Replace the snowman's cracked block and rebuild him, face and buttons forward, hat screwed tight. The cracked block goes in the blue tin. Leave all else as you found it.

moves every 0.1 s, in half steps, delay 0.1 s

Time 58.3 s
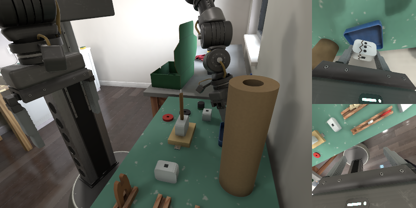C528 R454547322500600500441500419110e412466282 L558592370525591467579500561061e541485438

L500510497
L502520496e490524497
L500532497e487538503
L500538500
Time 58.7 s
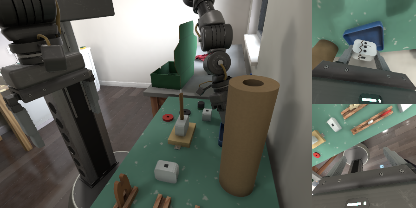C528 R454547322500600500441500419110e412466282 L558594369525591468579500561061e540487437

L498534501
L500524500
L501512502
hold
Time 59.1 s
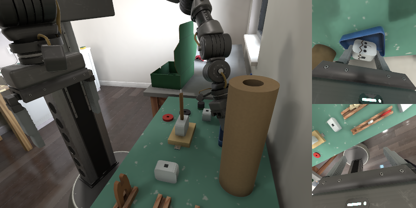C528 R454547322500600500441500419110e412466282 L558601369525591468579500561061e537493437

hold
L500500500500500500513
hold
hold
hold
